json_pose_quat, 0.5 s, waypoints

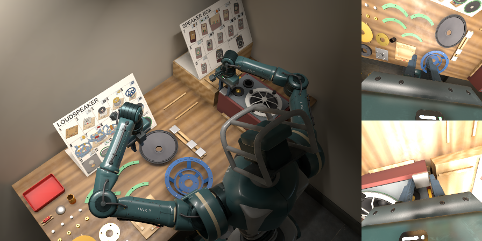R 560 -268 155, 1 0 -100, 98 20 1, 40. L 409 271 311, 1 0 -100, 25 -97 0, 26. Base. Camera -270 497 1430, 50 -31 -81, -53 -85 0
{"right": {"position": [0.560, -0.268, 0.155], "rotation": [0.003, 0.634, 0.774, 0.001], "gripper": 0.040}, "left": {"position": [0.409, 0.271, 0.311], "rotation": [0.001, 0.992, 0.126, 0.004], "gripper": 0.026}, "base": [0.000, 0.000, 0.000]}

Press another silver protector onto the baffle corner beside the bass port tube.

{"right": {"position": [0.560, -0.260, 0.174], "rotation": [0.002, 0.633, 0.774, -0.003], "gripper": 0.052}}
